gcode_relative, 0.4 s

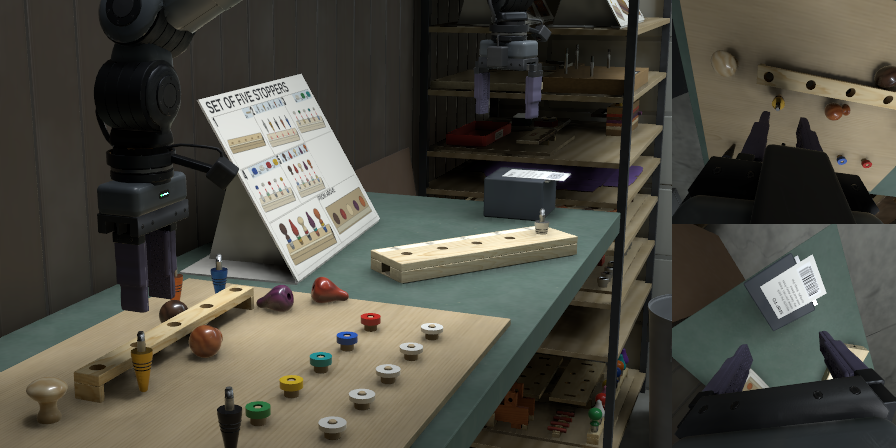R 359 -330 201, 0 0 -100, -96 26 0, 94. L 449 641 116, 0 0 -100, 4 -100 0, 40. Base. Camera -185 1489 439, 43 -87 -23, -90 -44 -1

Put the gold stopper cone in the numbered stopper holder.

T2 G91 G1 X2.5 Y8.3 Z-12.6 A-0.3 B0.1 C0.8 S39.9
